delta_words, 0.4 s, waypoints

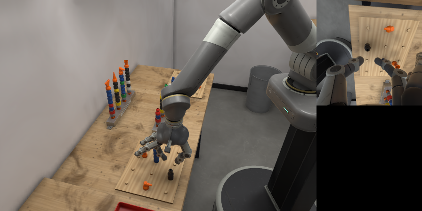R 32 742 666, -4 100 2, -96 -5 29, 30, tips 0 -27 176, 30 124 157, 0 25 178, -30 124 157. Base. Camera 840, -1 60 80, 100 2 0

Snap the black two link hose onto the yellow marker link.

R left 1 down 17 near 20 tipaway 0 close 1t500500500i500500501m500500500r500500500 B500500500
